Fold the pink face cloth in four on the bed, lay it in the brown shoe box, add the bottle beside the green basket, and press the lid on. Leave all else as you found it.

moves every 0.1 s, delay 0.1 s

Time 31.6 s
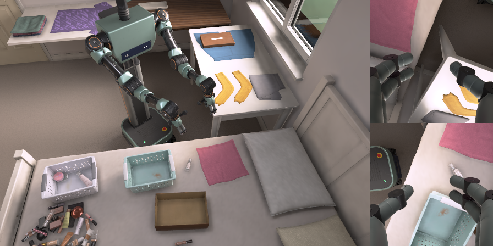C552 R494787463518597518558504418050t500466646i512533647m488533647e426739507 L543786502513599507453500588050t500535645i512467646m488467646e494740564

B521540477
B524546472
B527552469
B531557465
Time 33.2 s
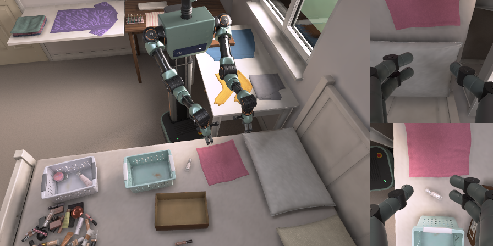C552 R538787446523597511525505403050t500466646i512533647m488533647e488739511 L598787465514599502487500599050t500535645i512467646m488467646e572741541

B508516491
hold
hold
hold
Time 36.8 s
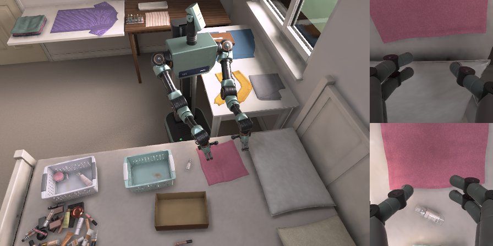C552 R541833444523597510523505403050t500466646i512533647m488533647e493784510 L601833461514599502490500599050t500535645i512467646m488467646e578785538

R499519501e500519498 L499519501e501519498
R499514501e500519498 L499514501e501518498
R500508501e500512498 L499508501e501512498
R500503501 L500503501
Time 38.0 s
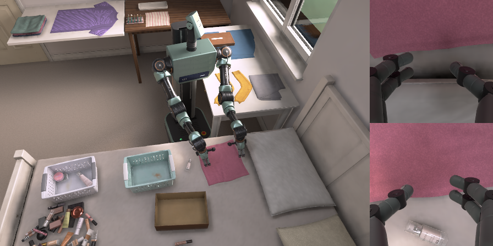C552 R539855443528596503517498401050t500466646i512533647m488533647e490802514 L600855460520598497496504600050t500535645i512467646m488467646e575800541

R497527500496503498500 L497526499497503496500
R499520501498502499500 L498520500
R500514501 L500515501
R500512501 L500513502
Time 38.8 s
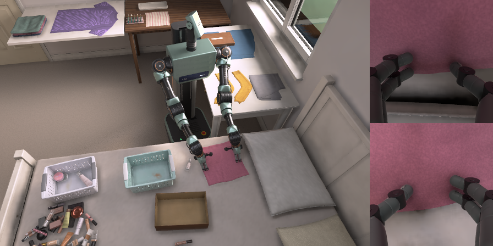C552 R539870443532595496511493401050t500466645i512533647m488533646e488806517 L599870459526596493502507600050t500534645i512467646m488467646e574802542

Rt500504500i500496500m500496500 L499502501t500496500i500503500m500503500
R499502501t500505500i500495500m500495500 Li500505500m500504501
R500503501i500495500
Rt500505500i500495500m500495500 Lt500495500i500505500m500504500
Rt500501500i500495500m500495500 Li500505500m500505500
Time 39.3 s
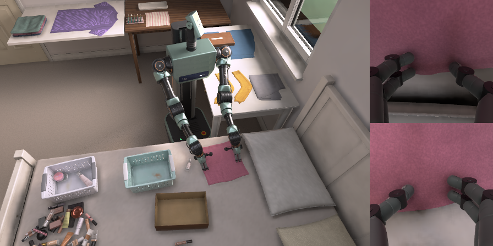C552 R539870443532595497511493401045t500467645i512529647m488530647e488806517 L599870459526596493502507600046t500533645i512469647m488470647e574801541

Ri500495500m500495500 L500502500i500505500m500505500
Ri500495500m500495500 Lt500495500i500506500m500505500
Rt500501500i500495500m500495500 Lm500505500
Ri500495500m500494500 Lt500495500i500506500m500505500
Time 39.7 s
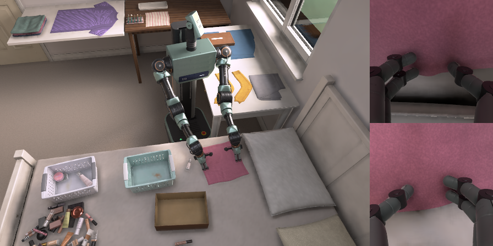C552 R539870443532595497511493401042t500467646i512523647m488528647e488806517 L599870459526596493502507600040t500531645i512472647m488476647e574801541

Rt500501500i500495500 Lt500495500i500506500m500505500
Rt500501500i500495500m500494500 Lt500495500i500507499m500505500
Rt500501500i500495500m500493499 Lt500495500i500507499m500505500
R499503502t500501500i500495500 Lt500494500i500507499m500505500
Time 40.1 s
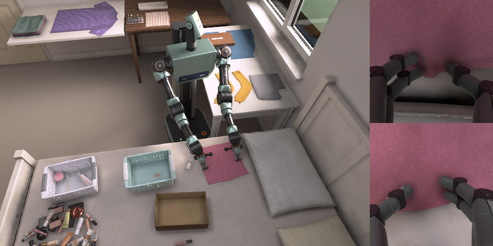C552 R539870442532595496511492401039t500466646i512517647m488525647e488806517 L599869459525596493502507600032t500527646i512475647m488482647e574801541

Ri500495500m500493499 Lm500505500
Ri500495500m500494500 Lt500494500i500506500m500505500
Ri500495500m500494500 Lt500499500i500506500m500505500
Ri500495500m500494500 Li500506500m500505500
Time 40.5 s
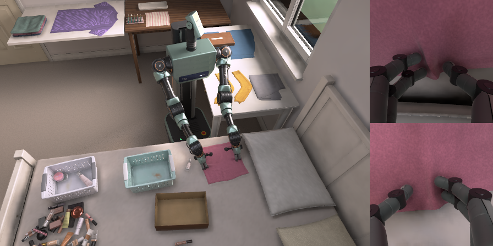C552 R539870442532595496511492401034t500466646i512512647m488522647e488806517 L599869459525596493501507600024t500524646i512478647m488487647e574801541

Ri500495500m500498499 Li500502499m500506500
Rt500501500i500495500 Lm500506500
Ri500495500 Lm500506499
Ri500494500 Lm500506500
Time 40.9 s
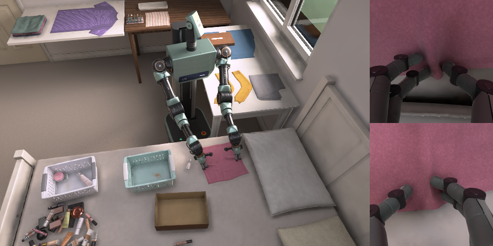C552 R539870442532595496511492401031t500465646i512506647m488521647e488806517 L599869459525596492502507600021t500524646i512479647m488493647e574801541

Rt500509498i500494497m500492498 Lt500491497i500507498m500505497
Rt500523494i500486492m500482494 Lt500478491i500517494m500514492
Rt500535486i500478485m500473488 L500502502t500467483i500526489m500521486
Rt500531486i500479487m500474488 Lt500471484i500525489m500522487
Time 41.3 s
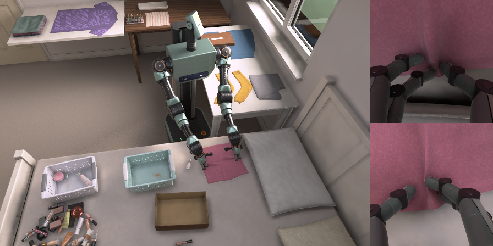C552 R539870442532595496511492401015t500474644i512497644m488516645e488806517 L599870459525596493502507600007t500516643i512484645m488500644e574801541

Rt500521490i500484491m500481492 Li500516493
Lt500474485m500524486
R499499501t500517492i500490494m500482492 Lt500474485i500513494
Rt500518491
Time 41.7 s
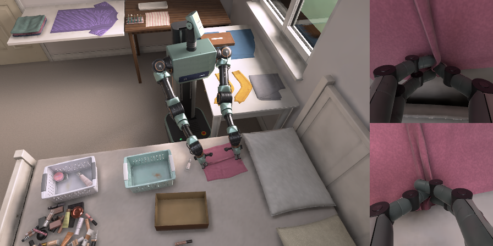C552 R539870443532595496511492401000t500490639i512486639m488504642e488806517 L599870459525596493501507600000t500513642i512496641m488500645e574802542

Rm500481491
R499498501t500519490 L500498501t500473484
R500491498 L500490498499500501500
R500481494499499500500m500481490 L501480494498499502500
R501468489498499499500t500520489 L502468490496498504500i500513493m500525485
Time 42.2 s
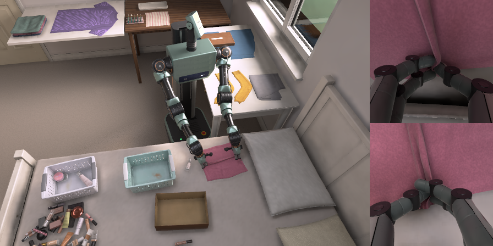C552 R539869442531595497511493401000t500490640i512487639m488503643e488806517 L599869459525597493501507600000t500512642i512496642m488500645e574802542

R501461487m500480489 L502461488496497505500
R501457485498500499500i500489492 L502457486495496505500
R500458486 L502458486495496505500
R500457485498499499500 L502457486495496505500
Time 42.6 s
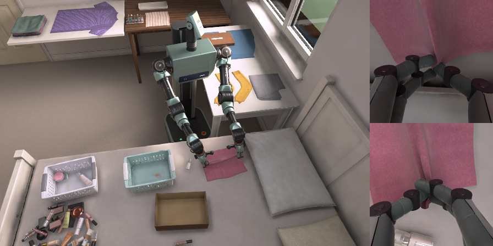C552 R539855437532594495512490401000t500490641i512487640m488503643e488802513 L599855453520597488497513599000t500512642i512497642m488500645e575799539

R501458486 L502458487496497505500
R501460487498499499500 L501460487496497505500
R501462488 L501462488495497505500
R500469490 L501469490496498504500
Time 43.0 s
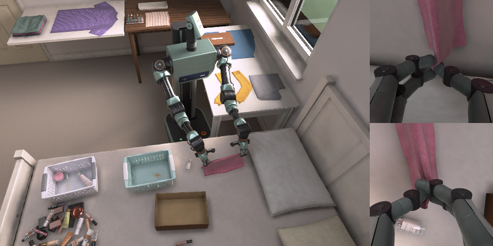C552 R540839431534594493513488402000t500490641i512487640m488503643e489794508 L600838447513598483491519598000t500512642i512497642m488500645e578792535

R500478493499500500500 L501478494498498503500
R500488498 L501488497499499502500
hold
hold
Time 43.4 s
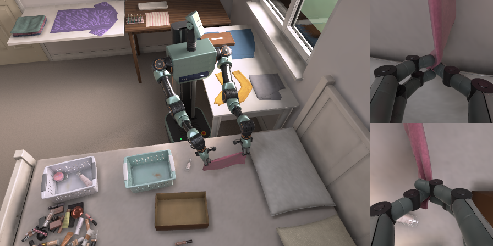C552 R540829427534594492513486402000t500490641i512487640m488503643e489789505 L600829444509597479487522597000t500512642i512496642m488500645e580787533

R500499501
hold
hold
hold
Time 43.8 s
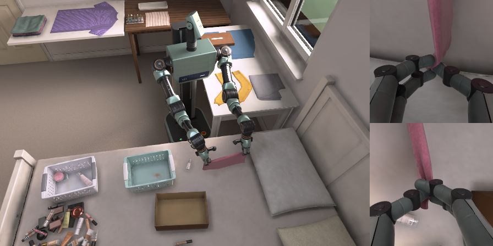C552 R540829427534594491513486402000t500490641i512487640m488503643e489789504 L600829444509597479487522597000t500512642i512496642m488500645e580787533

L499498502
hold
hold
hold
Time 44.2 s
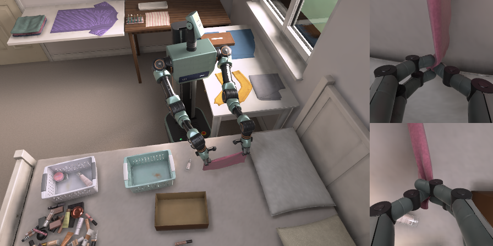C552 R540829427534594491513486402000t500490641i512487640m488503643e489789504 L600829444509597479487522597000t500512642i512496642m488500645e580787533

hold
hold
hold
hold
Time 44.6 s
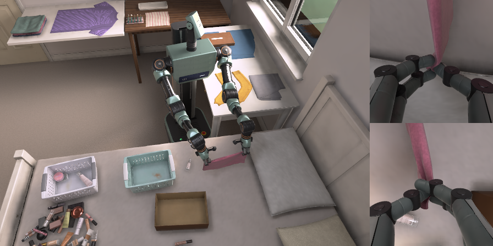C552 R540829427534594492513486402000t500490641i512487640m488503643e489789505 L600829444509597479487522597000t500512642i512496642m488500645e580787533

hold
hold
R497507508501499499500 L498507508501500501500
R495516514502498499500 L497516514502499502500
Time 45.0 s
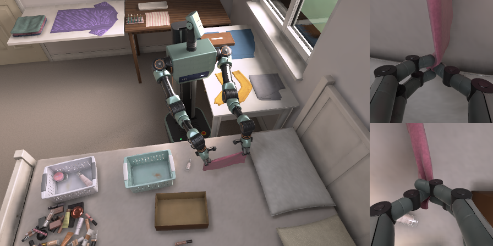C552 R540829427534594492513486402000t500490641i512487640m488503643e489789505 L600829444509597479487522597000t500512642i512496642m488500645e580787533

R494523519503498499500 L495523519503499503500
R494524521503498499500 L495525521503499504500
R494525522503497499500 L495525523503499504500
R493526523503497499500 L494526524504499504500
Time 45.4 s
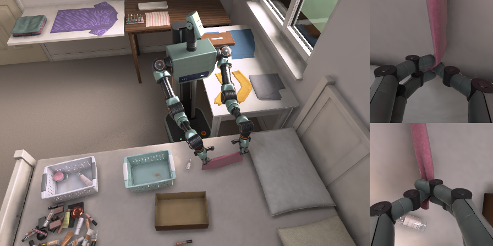C552 R538837434535593496516489402000t500490641i512487640m488503643e488797509 L598837450506598483486518597000t500512642i512496642m488500645e579795537

R493524523503498499500 L493524523504499504500
R493524525504498499500 L493523524504499504500
R493523526504497499500 L493523526504499504500
R492521526504497499500 L493521527504499504500
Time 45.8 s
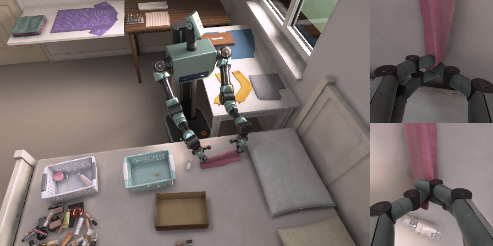C552 R536848443537593501519494402000t500490641i512487640m488503643e485806516 L596848459500599488483512598000t500512642i512497642m488500645e578804543

R492520527503498499500 L493520528504499504500
R492519528503498499500 L493519528504499503500
R492519529503497499500 L493519528504499503500
R492518528503497499500 L493518527503499504500
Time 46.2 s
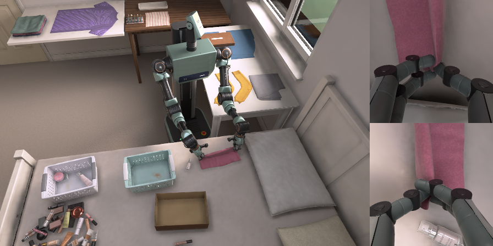C552 R532857454538592507522498403000t500490641i512487640m488503643e482814524 L593857471495600493481506598000t500512642i512497642m488500645e577812551

R493515523503498499500 L494515523503499503500
R495511518503499499500 L495511519503499502500
R497506510 L497505511
L499501504500500501500
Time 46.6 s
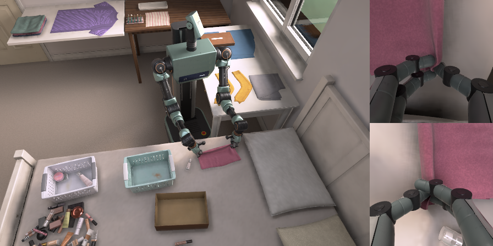C552 R530863464539591511525501403000t500490641i512487640m488503643e480820531 L590863480491600497480501598000t500512642i512497642m488500645e575817558

R500499501 Li500513493
hold
hold
hold
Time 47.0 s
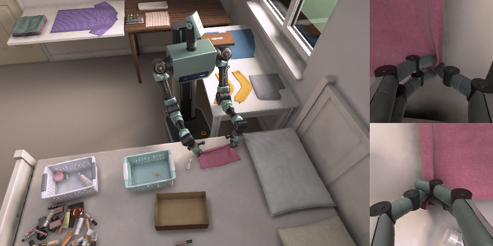C552 R530864465539591512526502403000t500490641i512487640m488503643e480820532 L590864481490600497480501598000t500512642i512497642m488500645e575818559

hold
R500498500
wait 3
Rt500517491i500493495m500484492 Lt500477487i500510495m500521488
Rt500504498i500511502m500499498 Lt500491495i500498500m500503496
Rt500489504i500526506m500516503 Lt500509502i500483504m500482501
Rt500483505i500531506m500522503 Lt500515503i500478505m500475502
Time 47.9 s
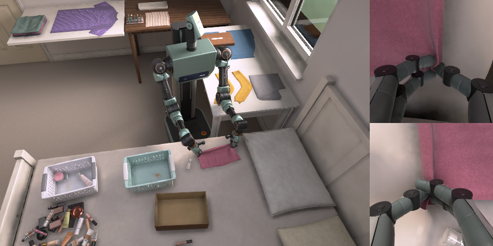C552 R530864464539591512526502403000t500490641i512489640m488504644e480820532 L590864481490600497480501598000t500512642i512496642m488500645e575818559

Rt500479506m500522503 Lt500518504i500478504m500474502
Rt500489502i500521503m500512501 Lt500510502i500489502m500485501
Rt500497500m500504500 Lt500503500i500497500m500495500
hold
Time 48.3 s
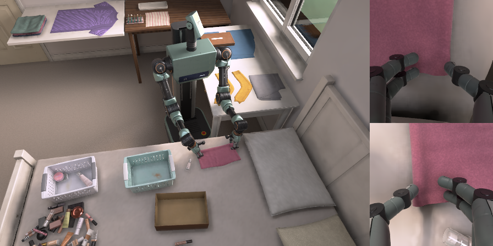C552 R530864464539591512526502403033t500472646i512519646m488526647e480820532 L590864481490600497480501598037t500528646i512473647m488474647e575818559

Lm500501500
hold
hold
R501488498499500500500t500492500i500509500m500508500 L500488498497499500500t500509500i500491500m500491500
R501477495498501500500t500488500i500512500m500512500 L502476495494498500500t500517500i500483500m500483500
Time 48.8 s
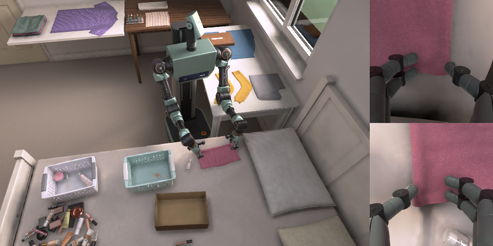C552 R530864464539591512526502403036t500473645i512526647m488526647e480820532 L590864481490600497480501598037t500527645i512474646m488474647e575818559

R501469492498504500500m500510500 L506464492491495499500t500520500i500480500m500480500
R499470492499507501500 L510458490490492499500
R497478491501511502500 L514457488490488498500
R495487492503514503500 L518461488490485498500
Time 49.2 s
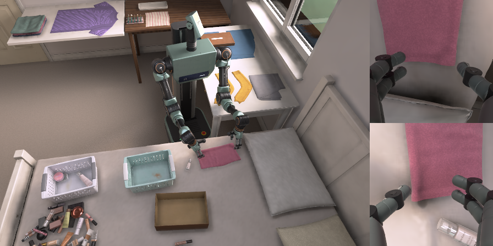C552 R530854461539592508520500402058t500462645i512537647m488537647e481819530 L592851477492599486473512596075t500547645i512455647m488455647e576818559

R493494492504516504500 L521463488490483498500
R492495492504517505500 L522463489490483498500
R492496493504517505500 L521462490490482499500
R492496493504517505500 L520463492490483499500
